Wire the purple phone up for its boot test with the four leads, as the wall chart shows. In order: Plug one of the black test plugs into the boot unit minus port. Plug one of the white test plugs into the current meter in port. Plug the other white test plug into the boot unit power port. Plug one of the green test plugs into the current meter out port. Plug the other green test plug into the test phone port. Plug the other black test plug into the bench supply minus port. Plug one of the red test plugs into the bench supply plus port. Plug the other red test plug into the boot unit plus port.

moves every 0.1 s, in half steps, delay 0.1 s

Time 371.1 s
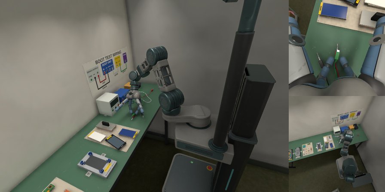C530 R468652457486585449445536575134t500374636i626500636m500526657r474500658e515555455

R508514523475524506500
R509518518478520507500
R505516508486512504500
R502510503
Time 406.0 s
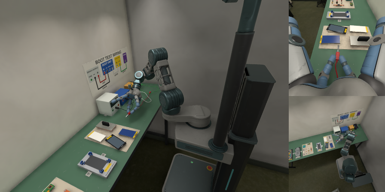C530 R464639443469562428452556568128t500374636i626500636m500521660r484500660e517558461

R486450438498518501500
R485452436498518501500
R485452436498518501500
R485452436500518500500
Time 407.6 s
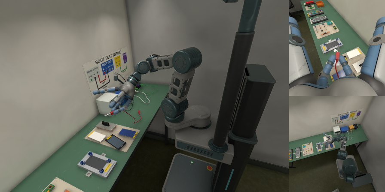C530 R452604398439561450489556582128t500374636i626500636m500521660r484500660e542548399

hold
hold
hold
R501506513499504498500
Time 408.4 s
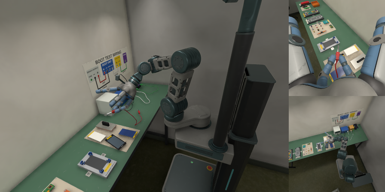C530 R453607406435561454496557582128t500374636i626500636m500521660r484500660e541549399

R508544602497534495500e466488514
R508548602495534496500
R507548604496536498500
R505550606496538498500
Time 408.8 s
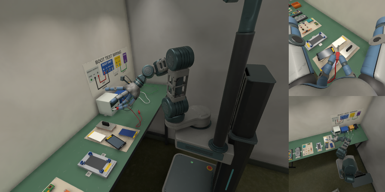C530 R454618431426561471519560578128t500374636i626500636m500521660r484500660e534547405

R505550601496540498500
R505552601496542498500e496502545
R503554602496542498500e492504550
R501556602494542499500
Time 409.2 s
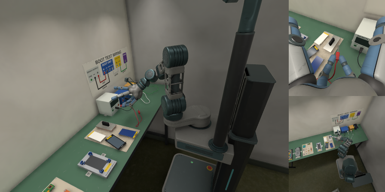C530 R455627450422561488538562569128t500374636i626500636m500521660r484500660e532547412

R497556596494542499500
R492560592496540500500
R486564587497536499500
R480558569497526499500
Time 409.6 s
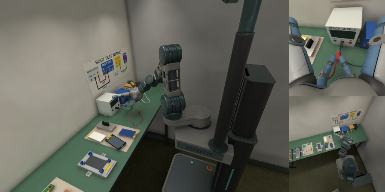C530 R454640470421561508556565552128t500374636i626500636m500521660r484500660e529548426

R478544547500516500500
R481526526501508502500
R486510509501504502500
hold
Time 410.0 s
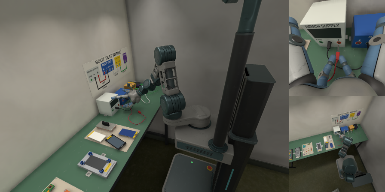C530 R450648480423561516561565545128t500374636i626500636m500521660r484500660e524551439

hold
R500500500
Re505516471
Re505516471
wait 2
R498498501501500502500
R497496502502500503500
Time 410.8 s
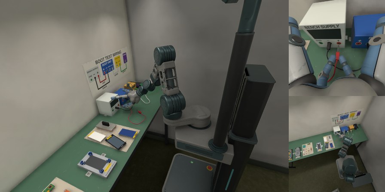C530 R449648480422561516561565546128t500374636i626500636m500521660r484500660e524551439

R495498503
R495500503e498506497
R493500504e497510492
R492498503
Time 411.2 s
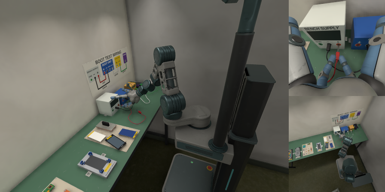C530 R448648480422560517560566546128t500374636i626500636m500521660r484500660e523552440

R493498504
R493500504
hold
hold
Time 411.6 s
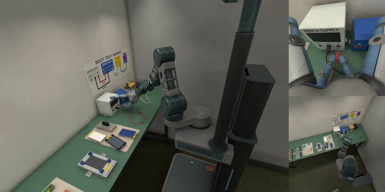C530 R447647481422560517560566546128t500374636i626500636m500521660r484500660e523553439

hold
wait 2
R493500504
R485500507
R484502508
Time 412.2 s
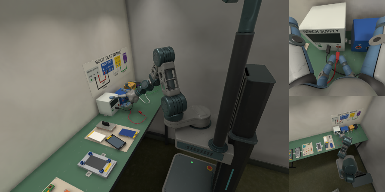C530 R446647481422560517560566546128t500374636i626500636m500521660r484500660e522553439

R485500507
R489500505
hold
hold
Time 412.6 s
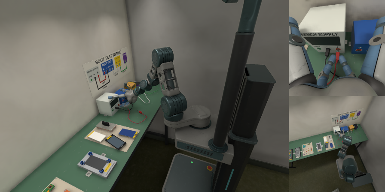C530 R444648482422560517560566546128t500374636i626500636m500521660r484500660e521553440

hold
hold
hold
hold
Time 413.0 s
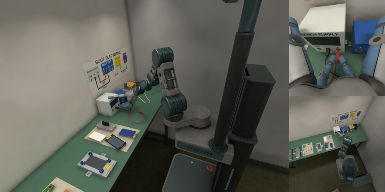C530 R444648482422560517560566546128t500374636i626500636m500521660r484500660e521553440

hold
hold
hold
R490500504
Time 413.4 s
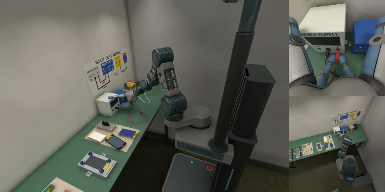C530 R444648482422560517560566546128t500374636i626500636m500521660r484500660e521553440

R487500506
R484500508
R482500509
R484502508
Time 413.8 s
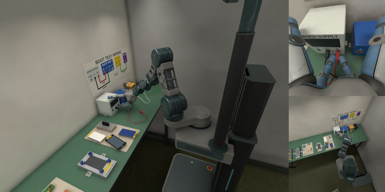C530 R442648483422560516560565546128t500374636i626500636m500521660r484500660e520554441

R487500506
hold
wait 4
R497500502500500500500
R500500500
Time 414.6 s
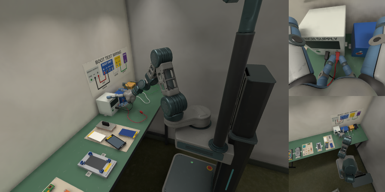C530 R441648484422560516560565546128t500374636i626500636m500521660r484500660e519554441

R502500499
R503500498500500500500
hold
hold
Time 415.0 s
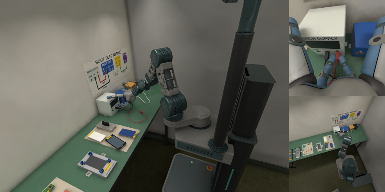C530 R441648484422561516560565546128t500374636i626500636m500521660r484500660e520554441

Rm500504500r493500500
Rm500506500
Rm500507500
Rr493500500
Rm500500499r496500499
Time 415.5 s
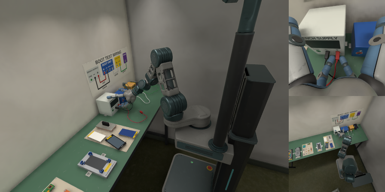C530 R441648483422561516560565546133t500374636i626500636m500526660r478500660e520554441

hold
Rm500498498r499500498
hold
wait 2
R503500498500504500500
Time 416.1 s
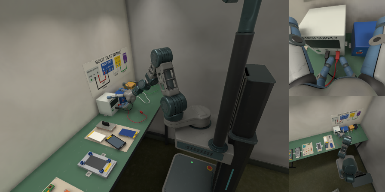C530 R441648483422561516560565546133t500374636i626500636m500526658r474500658e520554441

R507502496500508500500
R511506495500512500500
R514508496500516500500m500501500
R510506496500512500500
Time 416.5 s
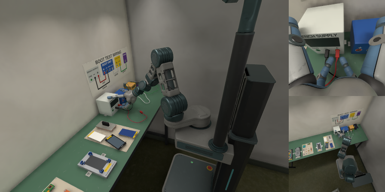C530 R443648483423561521563565542133t500374636i626500636m500526658r474500658e520553439

R505502497500506500500
hold
R501500502500502500500
hold
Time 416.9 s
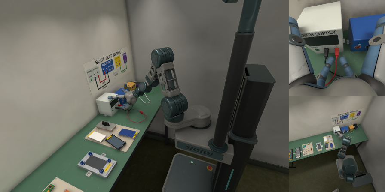C530 R444649482424561524565566539134t500374636i626500636m500526658r474500658e520553436

hold
Rm500494501r506500501
hold
Rm500494501r506500501
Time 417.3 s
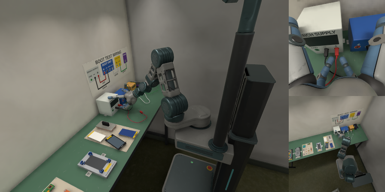C530 R444649482424561525565566538132t500374636i626500636m500524659r477500659e520553436

Rm500492499r509500499
Rm500491498r510500498
Rm500490497r511500496
Rm500490497r512500495
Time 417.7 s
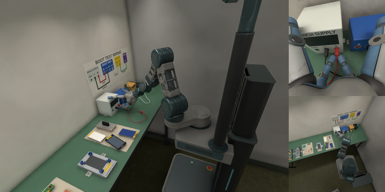C530 R444649482424561525565565538124t500374636i626500636m500517658r484500659e520553436

Rm500490497r512500495
Rm500489496
Rm500490496
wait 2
R495498503
R492496505
R488496508
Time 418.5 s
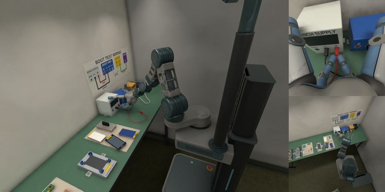C530 R444649482425561525565565538122t500374636i626500636m500515659r485500659e520553436

R486498509
R482498509
R480496510
R480496510
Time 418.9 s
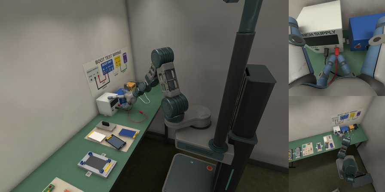C530 R444649482425562524566565538122t500374636i626500636m500515659r485500659e520553436

hold
hold
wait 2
R490498504501500502500
R498500501500500500500
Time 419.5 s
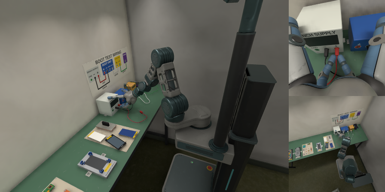C530 R444649482425562524566565538123t500374636i626500636m500515659r485500659e520553436

R500500500
hold
hold
Rm500507500r493500500
hold
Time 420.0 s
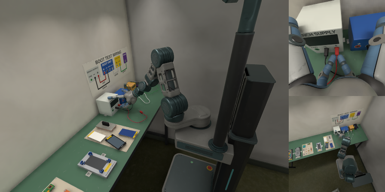C530 R444649482426562524566565538123t500374636i626500636m500516659r485500659e520553436

hold
R499502498m500507500r493500500
Rm500504500
Rm500502499r497500499
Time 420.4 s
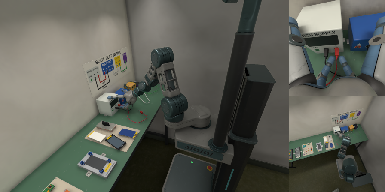C530 R444649482425562524566565538131t500374636i626500636m500524659r476500659e520553436

hold
Rr500500499
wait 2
R506488498
R516476495502502499500
